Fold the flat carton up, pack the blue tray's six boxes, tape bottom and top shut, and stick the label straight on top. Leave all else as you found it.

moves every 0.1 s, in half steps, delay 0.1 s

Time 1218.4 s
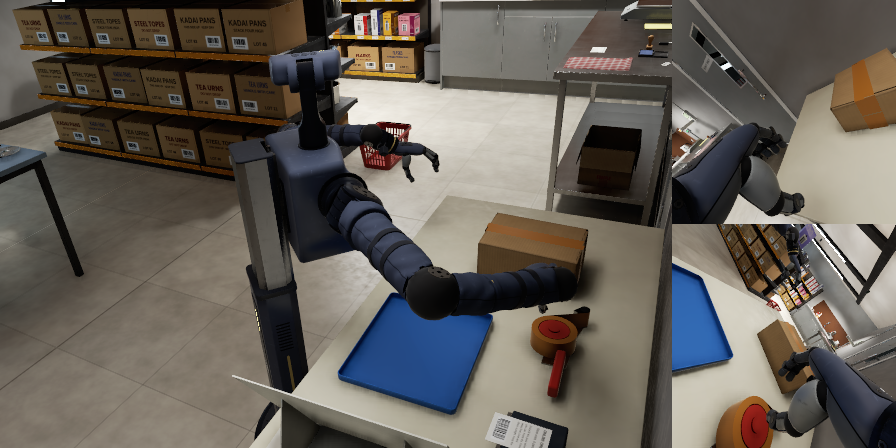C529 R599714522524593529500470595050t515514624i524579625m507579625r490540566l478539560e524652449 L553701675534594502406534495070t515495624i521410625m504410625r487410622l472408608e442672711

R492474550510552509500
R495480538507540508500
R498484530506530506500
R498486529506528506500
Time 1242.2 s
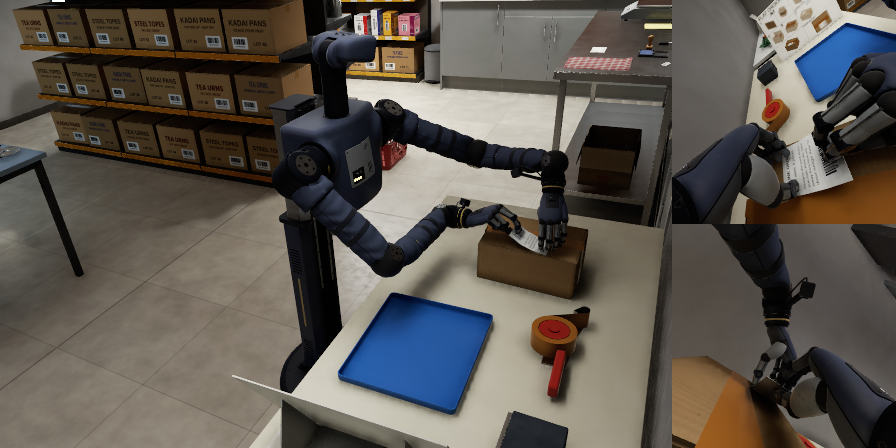C529 R609716598573550454541414471000t515543623i524554624m506554624r490543556l478542550e513710564 L626721588500600500528500596035t515478624i521429626m504428625r487427622l473426609e598688677

hold
L500504500
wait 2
Li500499500
hold
R500498500
hold
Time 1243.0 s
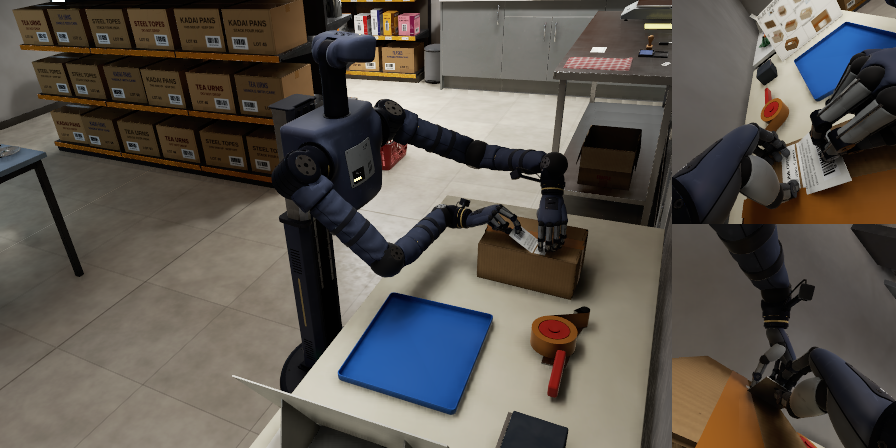C529 R609716598573550454541414471000t515543623i524554624m506554624r490543556l478542550e513710564 L626722588500600500528500596035t515478624i521428625m504428625r487427622l473426609e597689677

Li499499500
hold
hold
Rt500504498i499497499m500497499
Rt501500500i500499500m500499500
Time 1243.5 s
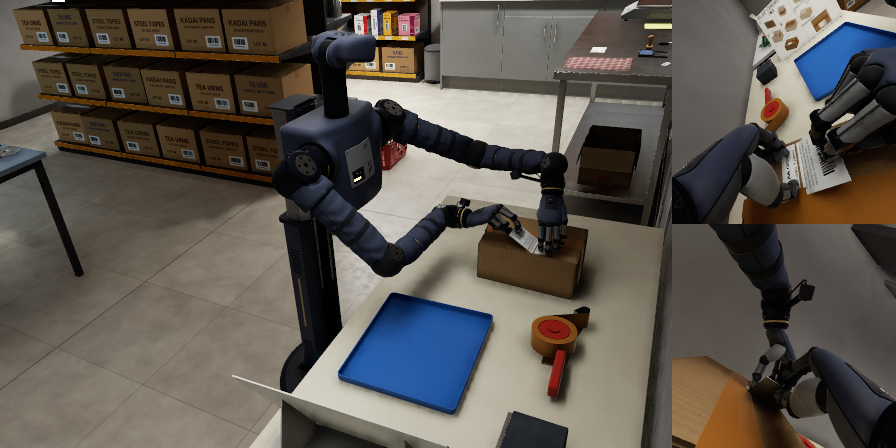C529 R609716598573550454541414471000t515543623i523554624m506554624r490543556l478542550e513710564 L626722588500600500528500596035t515478624i520428625m504428625r487427622l473426609e597689677

Rt500499500i500502500m500502500 Lt499500500
Rt500497500i500503500m500503500 Li501500500
Rt500496500i500504500m500504500
Rt500492500i500507500m500506500r500499502l500499501
